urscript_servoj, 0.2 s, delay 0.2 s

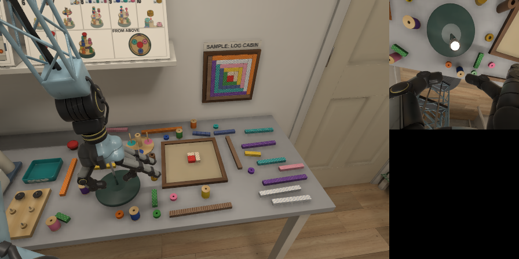R joints -35 31 -9 136 4 17 78, 445 170 126, -3 -9 -100, 57 -82 6, 47, tips 0 -36 158, 30 123 158, 0 34 161, -30 124 157. Torso joints 541. Camera 92 -165 679, 75 19 -63, 25 -97 1
servoj([-0.6060, 0.5354, -0.1645, 2.3802, 0.0629, 0.2957, 1.3623])
rq_move(177)
set_thumb([0.000, -0.036, 0.158])
set_index([0.030, 0.123, 0.158])
set_middle([0.000, 0.034, 0.161])
set_ring([-0.030, 0.124, 0.157])
set_torso([0.541])

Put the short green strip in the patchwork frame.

servoj([-0.8335, 0.5896, -0.1829, 2.3331, 0.2957, 0.3658, 1.7762])
rq_move(176)
set_index([0.030, 0.125, 0.157])
set_ring([-0.030, 0.124, 0.158])
